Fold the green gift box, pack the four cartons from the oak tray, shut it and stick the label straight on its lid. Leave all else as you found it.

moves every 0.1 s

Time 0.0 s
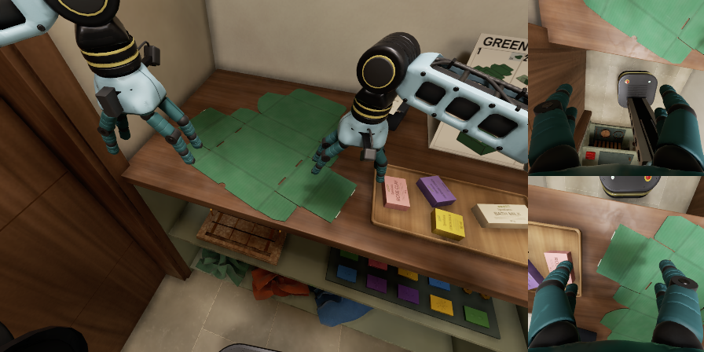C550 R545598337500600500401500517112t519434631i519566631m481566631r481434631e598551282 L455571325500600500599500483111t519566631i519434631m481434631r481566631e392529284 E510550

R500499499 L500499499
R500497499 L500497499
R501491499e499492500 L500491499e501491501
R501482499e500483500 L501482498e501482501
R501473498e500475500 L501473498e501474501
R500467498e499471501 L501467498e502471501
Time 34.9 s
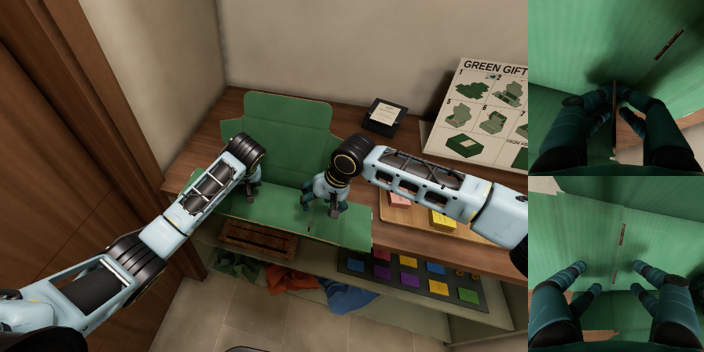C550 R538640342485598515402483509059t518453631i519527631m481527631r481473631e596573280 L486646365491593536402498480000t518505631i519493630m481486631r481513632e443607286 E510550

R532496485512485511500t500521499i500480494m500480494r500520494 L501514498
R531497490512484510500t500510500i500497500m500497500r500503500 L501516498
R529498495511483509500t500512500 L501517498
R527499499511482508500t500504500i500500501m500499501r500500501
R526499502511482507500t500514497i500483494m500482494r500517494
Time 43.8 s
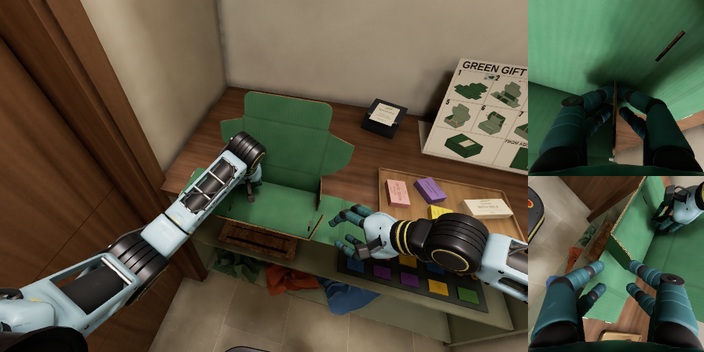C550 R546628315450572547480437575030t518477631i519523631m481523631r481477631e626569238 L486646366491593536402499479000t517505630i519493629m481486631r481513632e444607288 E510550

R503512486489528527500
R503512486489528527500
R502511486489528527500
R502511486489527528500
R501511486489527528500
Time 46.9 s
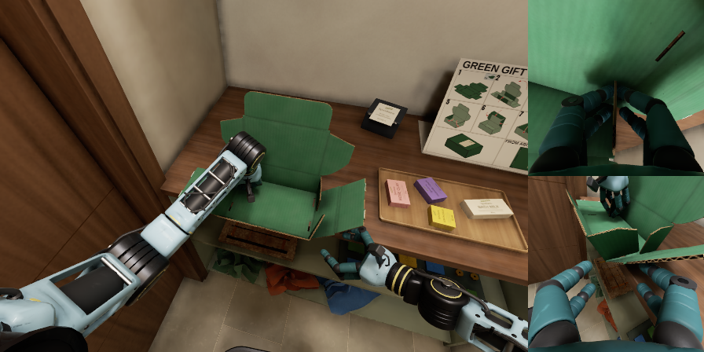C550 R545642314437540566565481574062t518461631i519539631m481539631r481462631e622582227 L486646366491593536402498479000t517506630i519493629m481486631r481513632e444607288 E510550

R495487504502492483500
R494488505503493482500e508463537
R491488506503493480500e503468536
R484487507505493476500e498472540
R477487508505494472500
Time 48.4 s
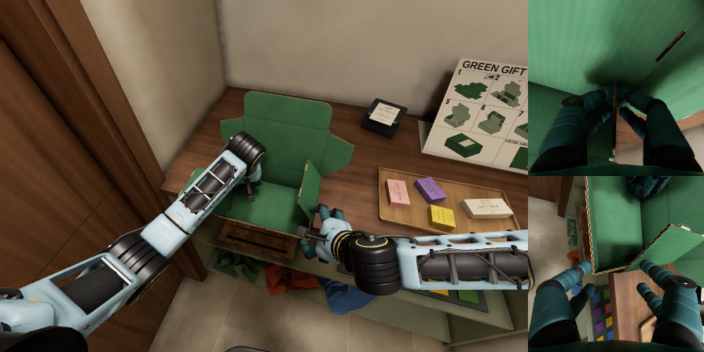C550 R531632319481574564529442576063t518461631i519540631m481539631r481462631e611562272 L486646366491593536402498479000t517506630i519493629m481486631r481513632e444607288 E510550

R495500506499498497500t500503500i500497500m500497500r500504500
R494499513498496490500t500512499i500482498m500482498r500518498e484490518
R492498518497492484500t500522496i500467492m500467492r500533492e477484525
R491497521497488482500t500524494i500464489m500465488r500535488e477478525
R490498519496484484500t500511498i500479494m500483495r500517495
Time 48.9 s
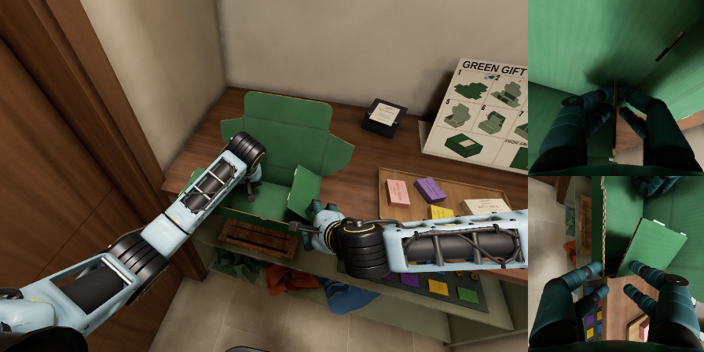C550 R530631324487578562515440578026t518478628i519520628m481513626r481488626e606557278 L486646366491593536402499479000t517505630i519493629m481486631r481513632e444607288 E510550

R491498516496482486500t500507499i500490498m500496500r500504500
R491499514495480489500t500499502i500505503m500509505r500491505
R492500512495479491500t500496502i500511505m500512505r500488505
R492501511494478493500t500502502i500506504m500506504r500494504
R493503510494478494500t500502501i500504503m500503502r500496503
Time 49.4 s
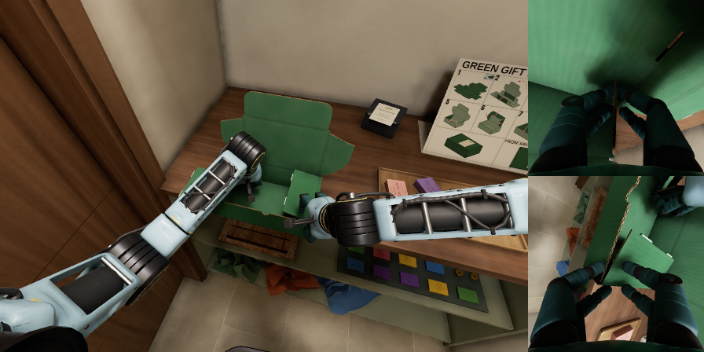C550 R528630328485584553483445582023t518478629i519517628m481516629r481485628e602549281 L486646367491593536402499479000t517506630i519493629m481486631r481513632e444607288 E510550

R493505509491479494500t500502501i500502502m500502501r500498502e490483506
R492507510488482494500i500502501m500503501r500498501e483482510
R492508511485487493500t500500501i500502501r500498501
R492509511482493492500t500499501i500502501m500503501
R492511511480497491500i500502501r500500501
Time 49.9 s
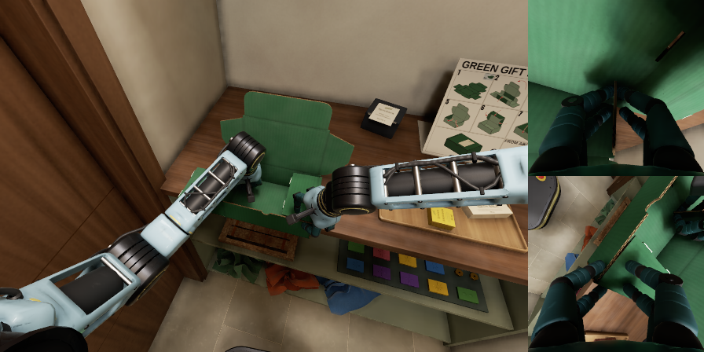C550 R527631330484593533459463583027t519478631i519520630m481518629r481479630e596542285 L486646367491593536402499479000t517505630i519493629m481486631r481513632e444607289 E510550

R493514511479500491500r500501501
R493516511479501491500i500502500m500503501r500501500
R494520510479502492500
R495524509478503496500m500502502r500503500
R496528509479505501500
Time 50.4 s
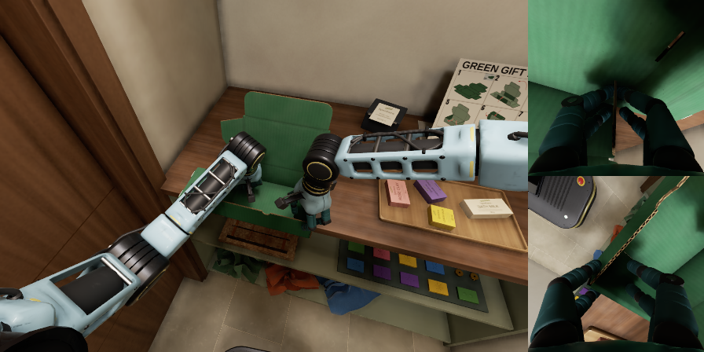C550 R527635331498600507457493590033t519474632i519522631m481522630r481474631e584546291 L486646367491593536402499479000t517505630i519493629m481486631r481513632e444607288 E510550

R497528508483505505500
R497524507488505506500t499505499
R498518506493503505500
R498515505
Rm500497500
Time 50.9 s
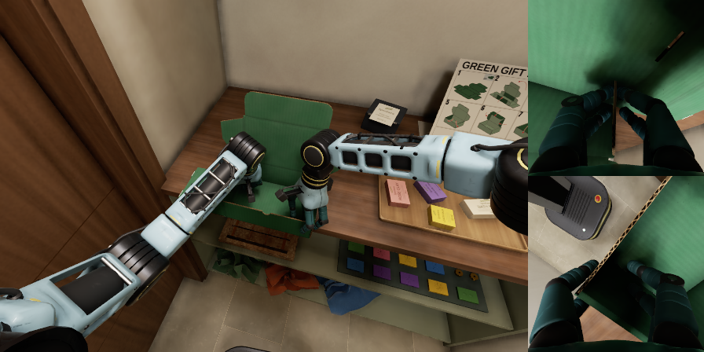C550 R527641332494599486461510592037t519470632i519523631m481525631r481470632e580555293 L486646367491593536402499479000t517505630i519493629m481486631r481513632e445607289 E510550

hold
R498512504500502502500
hold
hold
R499511502
R500510501t499514497i500492498m500489498r500519496e500501500 Lt501486493i500522487
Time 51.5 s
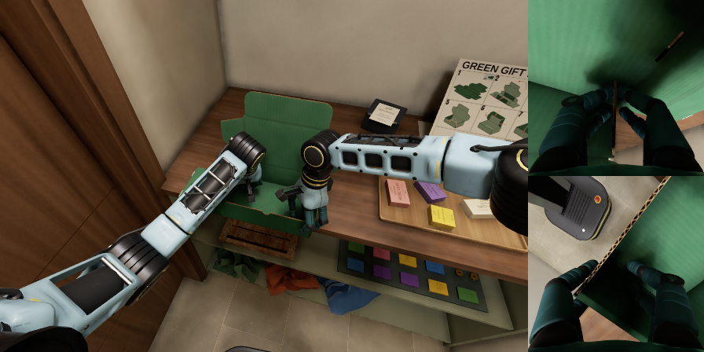C550 R527641332494599487461510592037t519470632i519523631m481525631r481469632e580555293 L486646367491593536402499479000t517505630i519493629m481486631r481513632e445607289 E510550

R501510500t499523494i500479492m500476492r500532490
R501509499t499528491i500471487m500466486r500540484
R502508499t499527490i500476488m500464485r500539483
R502508500498502501500t499525490i500486493m500462484r500538483
R502507500t499524490i500496498m500459482r500537482
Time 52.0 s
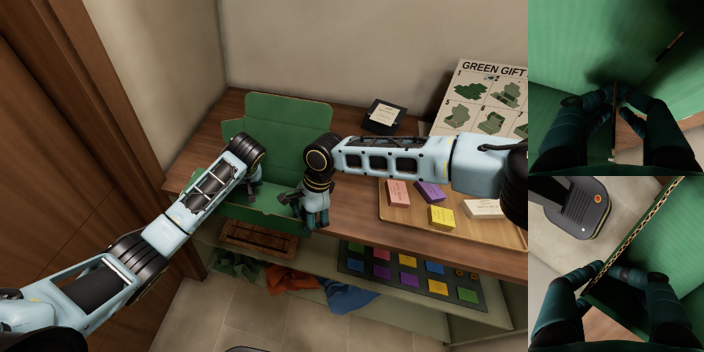C550 R527641331493599488460509591001t519478630i519495619m481529631r481477631e582553292 L486646367492593536402499479000t517505630i519493629m481486631r481513632e445607288 E510550

R502507500497502501500
R502506499496502502500t499524490i500498499m500456480r500537481
R503505499i500496498m500455480
Ri500494497m500454479
hold
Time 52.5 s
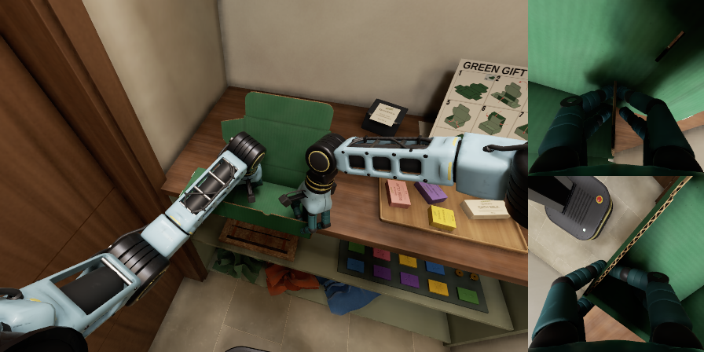C550 R528641329493599487459509591000t519481630i519497620m481530631r481480631e583553291 L487646366492593536402499479000t517505630i519493629m481486631r481513632e445607288 E510550

Ri500492495r500535481
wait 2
R501506501
R501508501
R501511501
R501513500
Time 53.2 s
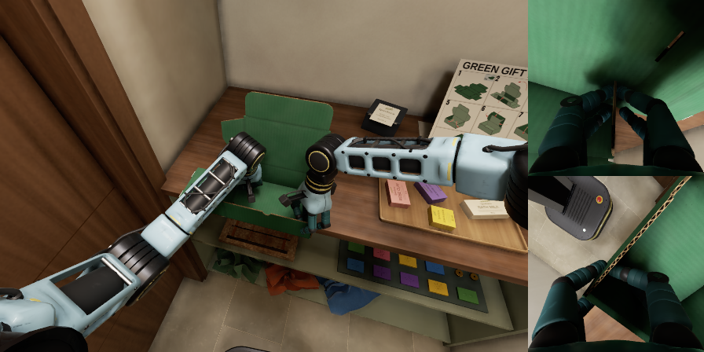C550 R528641330493599487459509591000t520481630i519497620m481530631r481480631e583553292 L487646367492593536402499479000t517505630i519493629m481486631r481513632e445607288 E510550

R502515500i500495497
R502516500
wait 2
R502512501
R502509501
R502505501
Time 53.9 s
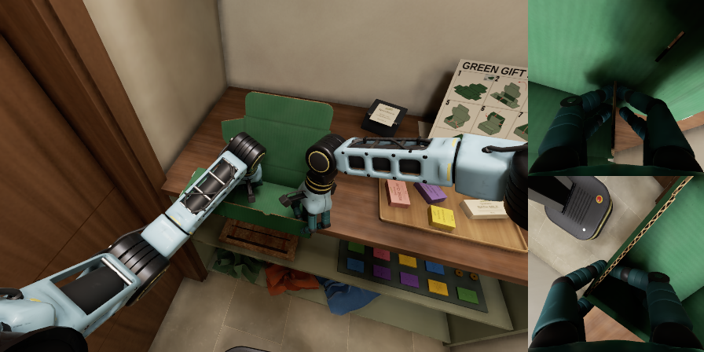C550 R528641330493599487459509591000t520482630i519497620m481530631r481480630e583554292 L487646367492593536402500479000t517505630i519493629m481486631r481513632e445607288 E510550

R501502501
R501502501
hold
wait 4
R501505501
R501508501
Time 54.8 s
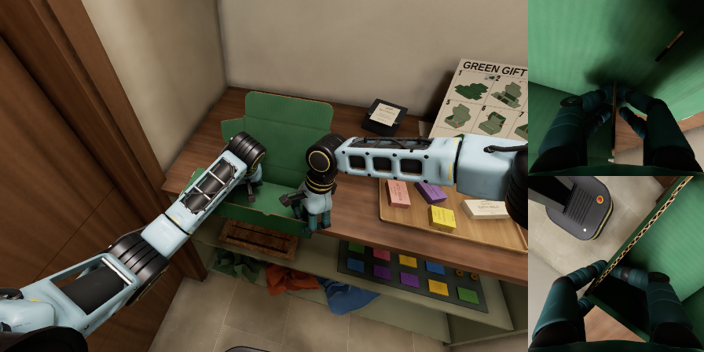C550 R528641329493599487459509591000t520482630i519497621m481530631r481481630e583553291 L487646366492593536402499479000t517505630i519493629m481486631r481513632e445607288 E510550

R501510501
R501512501
R501513501
hold
hold
R500508503t499516493i500495498m500464487r500527487
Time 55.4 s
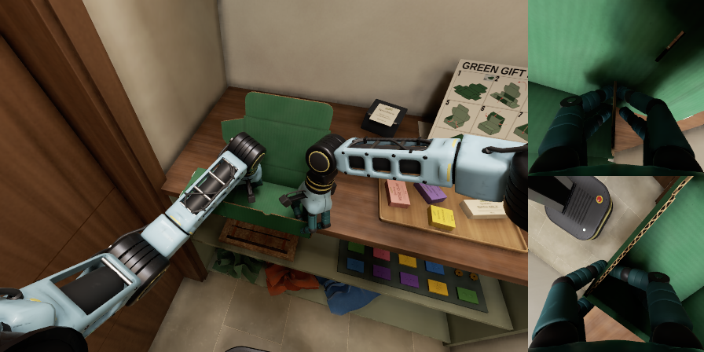C550 R528642330493599487459509591000t520482630i519497620m481530631r481481630e583554292 L487646367492593536402499479000t517505630i519493629m481486631r481513632e445607288 E510550

R499504505t500506498i500498499m500487498r500510497
R498504507t500499500i500501500m500501500r500499500
R498504508t500497500i500504501m500503500r500497500
R497504508t499497499i500506501m500506500r500497499
R497505508t499490500i500524508m500513501r500490500
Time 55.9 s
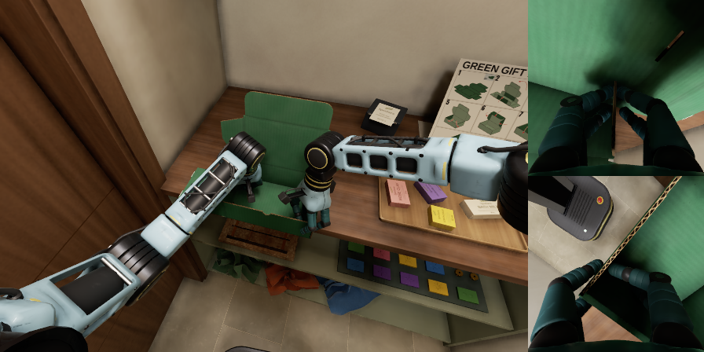C550 R528641331493599485460511591008t520475631i519500621m481532631r481474631e582555292 L486646366492593536402499479000t517505630i519493629m481486631r481513632e445607288 E510550

R496507507t499489500i500527509m500514500r500490500
R497509505t498490500i500526508m500512500r500491500
R497510502t498494500i500517504m500508500r500494500
R498509501i500510502m500504500r500497500
R499507500t500505500i500492499m500491500r500509499
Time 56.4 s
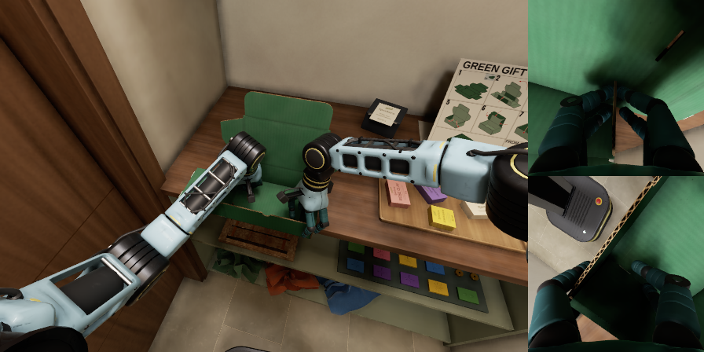C550 R527644332492598484461511591051t518462631i519529630m481547631r481464631e580557292 L486646366491593536402499479000t517505630i519493629m481486631r481513632e444607288 E510550

Rt501516498i500476494m500473498r500524496
R500503501t501526494i500464486m500459492r500537489
Rt500524493i500469486m500463491r500536487
Rt500513497i500490496m500483497r500524493
Rt500505499i500510505m500492499r500514496
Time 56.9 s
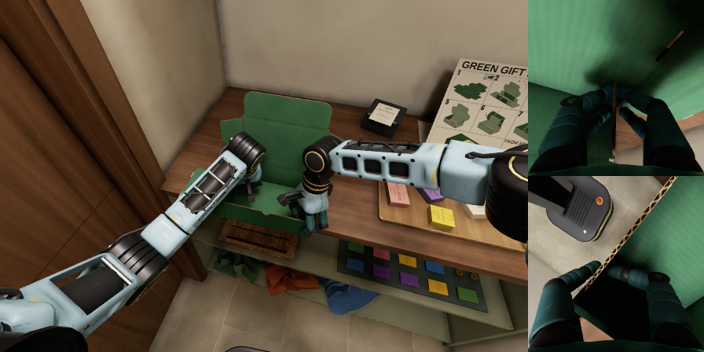C550 R527645331492598484460511591006t519474629i519495619m481532630r481474630e580558292 L486646367491593536402499479000t517506630i519493629m481486631r481513632e444607288 E510550

Rt500501501i500519510m500498501r500507499
R498501505t500507499i500508505m500489499r500518495 Lt501488495
R498501503t499517495i500489494m500475494r500532488
R499500502t499521493i500481489m500473492r500536485
R499500501m500473491
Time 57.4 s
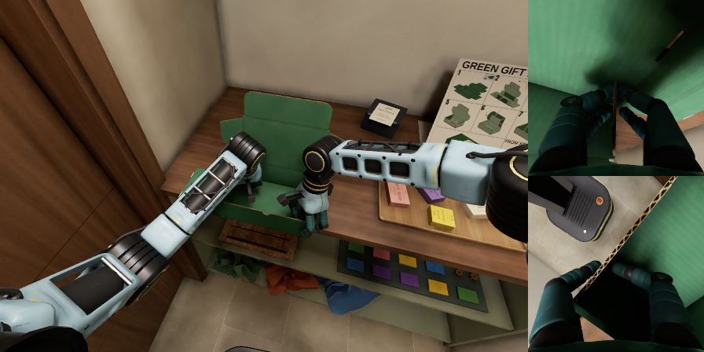C550 R527645331492598484460511591008t519475629i519499622m481531631r481474630e580558292 L486646366491593536402499479000t517506630i519493629m481486631r481513632e444607288 E510550

R499499502t500517494i500494496m500471490r500532485
Rt500515495i500501501r500530486e498495501 Lt501490496
R498498502m500473491
R498497502t499513496i500499500m500477493
R498497502i500497499m500480494
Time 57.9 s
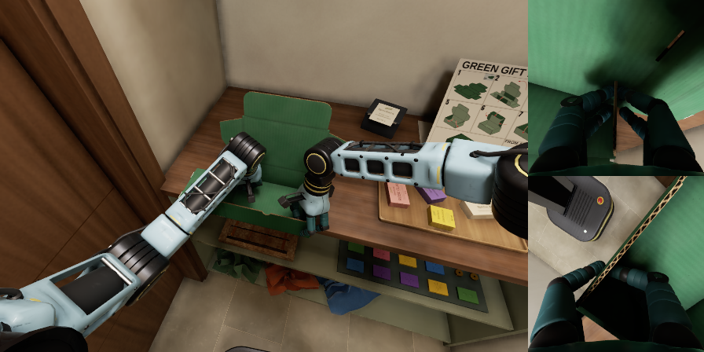C550 R527645330492598484460511591000t519479629i519496619m481524629r481479629e580556292 L486646366491593536402499479000t517506630i519493629m481486631r481513632e444607288 E510550

R498497502i500496498r500526488
R499497501t500511496i500495497
R499497500
R499497500i500494496
R499497500i500493495
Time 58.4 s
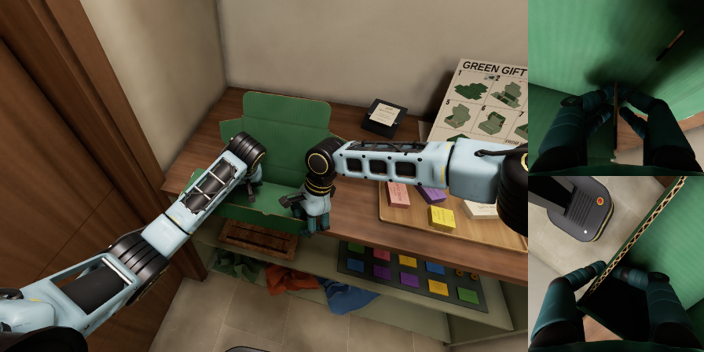C550 R528644329492598485460511591000t519480629i519497620m481524630r481481629e582555291 L486646366491593535402499479000t517506630i519494629m481486631r481513632e444607288 E510550

R499497500
R499496500r500524489
Ri500491494
Rr500523489
Ri500490493
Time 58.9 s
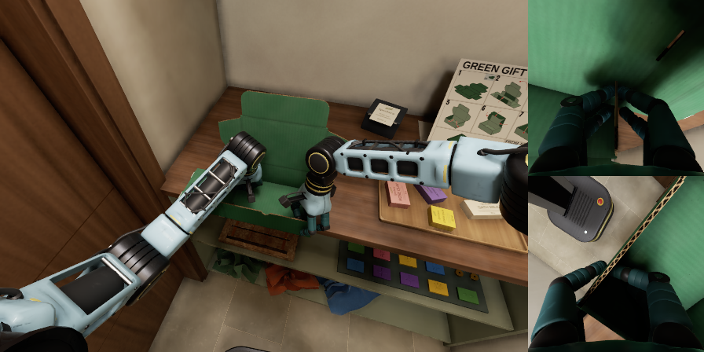C550 R528644329492598485461511591000t519481628i519497620m481524629r481482629e582555291 L486646366491593535402499479000t517507630i519494628m481486631r481513632e444607288 E510550

Rt499509497
hold
hold
Ri500490492
Ri500489492r500522490
Ri500489491m500483494
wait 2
R500499501501502501500
R499499501502505501500i500488491
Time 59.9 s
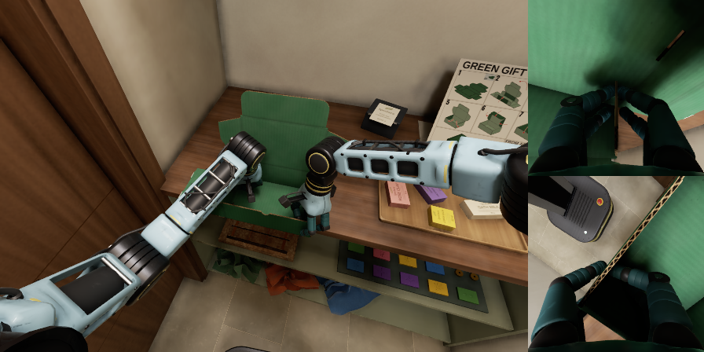C550 R528644329491598485461511592000t519481629i519497620m481523629r481482629e582555291 L486646366491593535402499479000t517507630i519494628m481486631r481513632e444607288 E510550

R499499501504507502500
R499499501504507502500
R499499502505507502500i500489491
R498499502504507502500i500489490m500487495r500520491
R498499502503505501500r500519491
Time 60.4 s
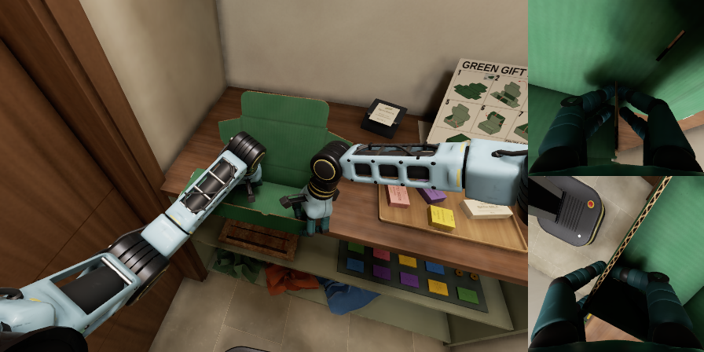C550 R528644329488599492470504595000t519481629i519496619m481519629r481484628e585554290 L486646366491593535402499479000t517507630i519494628m481486631r481513632e444607288 E510550

Rm500489497
Rm500488496
Rr500518492
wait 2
R498501503499502500500i500489491
R498502503497502499500
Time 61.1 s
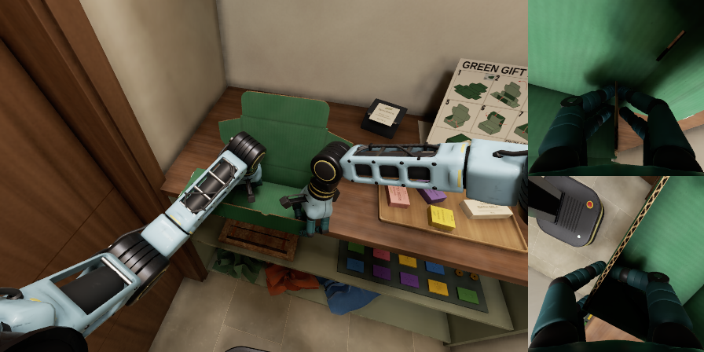C550 R528644329488599492471504596000t519480629i519495619m481520629r481484628e585553290 L486646366491593535402499479000t517507630i519494628m481486631r481513632e444607288 E510550

R497503504496502499500
R497503504495501499500
R497503504495501499500
R497503504495501499500
R497502504496502499500
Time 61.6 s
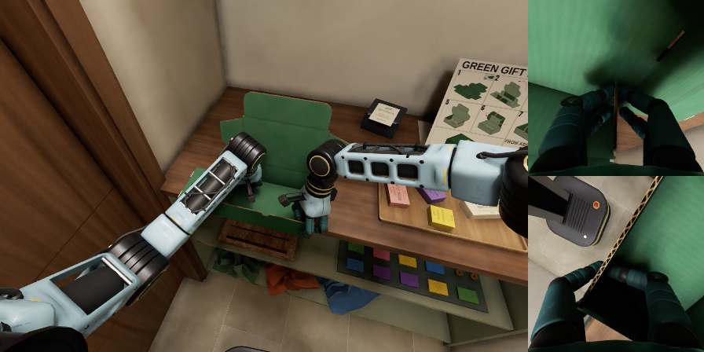C550 R528645329490598485471511595000t519479629i519494618m481519629r481483629e582556291 L486646366491593536402498479000t517506629i519494629m481486631r481513632e444607288 E510550

Rt500511496m500490497
hold
hold
R498502503499501500500
R498503503498500500500
R498505503497499499500
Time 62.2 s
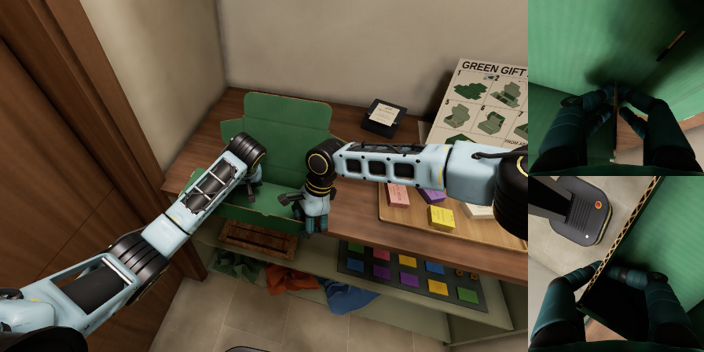C550 R528646329491598483470514595000t519479629i519494618m481519628r481483629e581557292 L486646366491593536402499479000t517506629i519494629m481486631r481513632e444607288 E510550

R498506503497498499500
hold
hold
Ri500491492m499493498r500520491
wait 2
R498504502 L499511498500500500500t501495498i500511495
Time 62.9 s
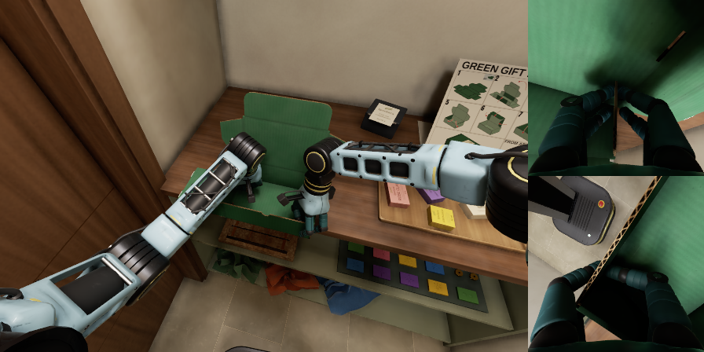C550 R528646329492598481469516594000t519479629i519494617m481518628r481482629e580558292 L486646366491593536402499479000t517506629i519494629m481486631r481513632e444607288 E510550

R498503502 L499507498501500500500t500501500i500501500
R498502502 L499503498502500500500t500502500i500498500m500498500r500502500
R498501502 L499500497502500499500t500504500i500495500m500495500r500505500
R498500502 L499499497t501512501i500487501m500489500r500510500
L499497497t501516501i500483502m500492500r500509500
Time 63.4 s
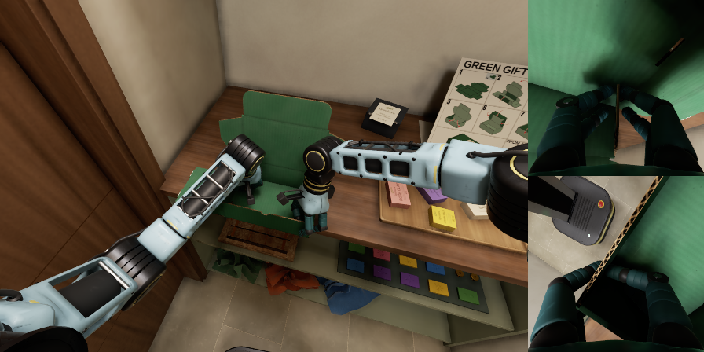C550 R527645329492598481469516594000t519480629i519495617m481519628r481483629e580557290 L486646364492592538402500479011t517514630i519487629m481480631r481519632e443608285 E510550

Ri500490491r500519492 L498486492500504500500t502517501i500484502m500495500
R501501498m500491498 L497472487500508501500i500493501
Ri500489490 L495462482500512500500t501501501i500498501
L494459481500513500500t500497500
Rr500518492 L494459481500513500500t500496500e489500501
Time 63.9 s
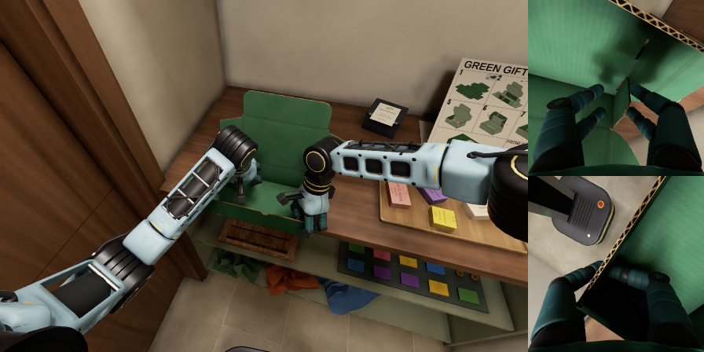C550 R527645328492598481469516594000t519480629i519495617m481519629r481484629e580557290 L485635359496592539400500490033t519525631i519476631m481477631r481523632e438608284 E510550

R502501498 L495460482499511500500
R507501497 L498470482497504496500
R514501495i500488490 L500482481494497491500
R523501492e517495494 L503491481492492487500
R530501489e522495492 L504495480492489485500
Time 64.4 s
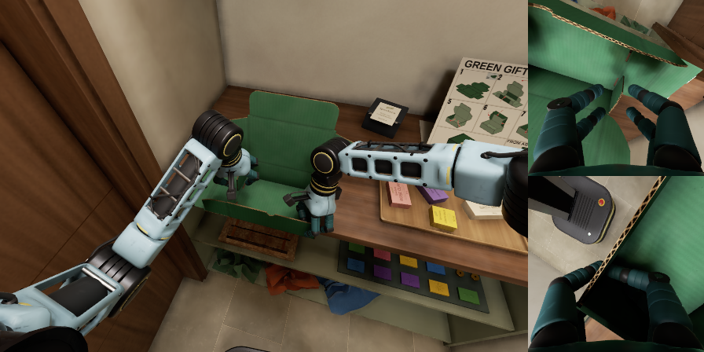C550 R531645327492598481469516594000t519480629i519495617m481519629r481484629e584556289 L484623352506593535401509495031t519524631i519476631m481477631r481523632e436609282 E510550

R536501487499501500500e525493490 L503496481492488485500
R538501487 L503496480492488485500
R538501487 L503496481492489485500
R537501487 L503497480492489485500
R533501488 L503497480492488484500
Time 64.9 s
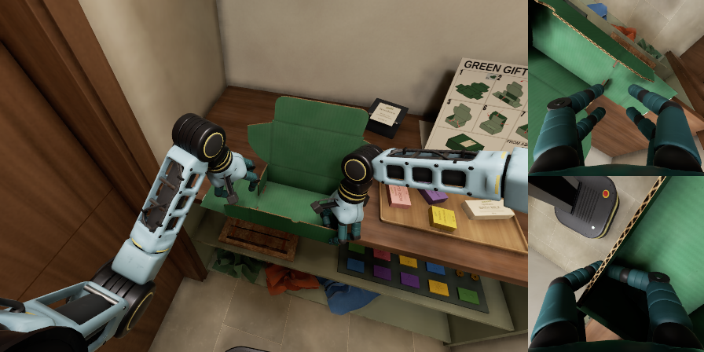C550 R547645322492598481470516594000t519480629i519495617m481519629r481484629e595553284 L486621343524593526409531474031t519524631i519477631m481477631r481523632e439613276 E510550

R528501490i500488489 L503496480492488484500
R521501493 L503496481492488485500
R515501494 L502496482493489486500e505508483
L502497485494491489500e499506488
R504501498 L501498489496494492500e495503493
